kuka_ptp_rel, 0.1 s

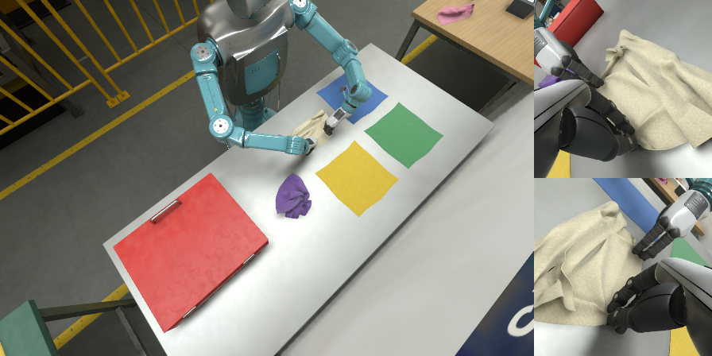R joints 85 26 -79 72 103 -64 -53, 573 -73 15, 0 0 -100, 0 100 0, 0, tips 19 47 124, 26 57 125, 6 43 123. L joints 69 25 -52 79 83 -79 -51, 556 91 15, 1 1 -100, 0 100 1, 0, tips 16 -45 124, 21 -59 125, 4 -52 125. Torso joints 209. Base. Camera 924 -526 1039, -33 21 -92, 61 79 -4

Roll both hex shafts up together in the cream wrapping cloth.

; hold
